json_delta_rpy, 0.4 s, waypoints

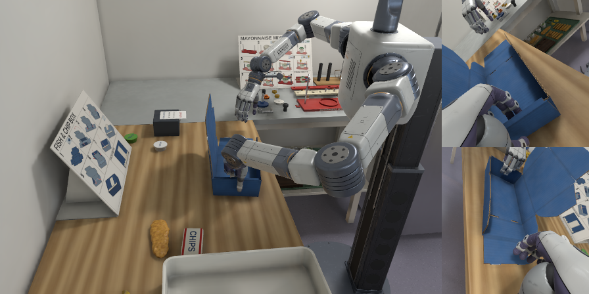R 436 -260 94, 0 1 -100, 50 87 1, 70, tips 15 4 125, 21 90 125, 5 89 125, -12 90 122, -27 89 109. L 475 176 50, 0 1 -100, -1 100 1, 32, tips 15 -23 124, 23 -70 125, 6 -70 125, -10 -40 66, -21 -39 59. Base. Camera 498 1186 797, 4 -86 -51, -100 -5 1

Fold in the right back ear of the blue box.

{"right": {"position": {"x": 0.2, "y": -2.0, "z": -1.1}, "rotation": {"roll": -0.2, "pitch": 0.0, "yaw": 0.7}, "thumb": {"thumb_x": 0.6, "thumb_y": -0.2, "thumb_z": -0.2}, "index": {"index_x": 0.1, "index_y": 0.3, "index_z": 0.0}, "middle": {"middle_x": 0.0, "middle_y": 0.6, "middle_z": -0.1}, "ring": {"ring_x": 0.0, "ring_y": -0.2, "ring_z": 0.0}, "little": {"little_x": -0.6, "little_y": 2.8, "little_z": -1.3}}, "left": {"position": {"x": -1.2, "y": -0.1, "z": -21.9}, "rotation": {"roll": -0.5, "pitch": 0.1, "yaw": 0.0}, "thumb": {"thumb_x": 0.2, "thumb_y": -0.5, "thumb_z": 0.1}, "index": {"index_x": 0.0, "index_y": -0.2, "index_z": 0.0}, "middle": {"middle_x": -0.1, "middle_y": 0.6, "middle_z": -0.1}, "ring": {"ring_x": 0.1, "ring_y": 0.1, "ring_z": 1.0}, "little": {"little_x": 0.4, "little_y": -0.1, "little_z": 0.4}}, "base": {"forward": 0.0, "left": -0.1, "turn_left": 0.0}}
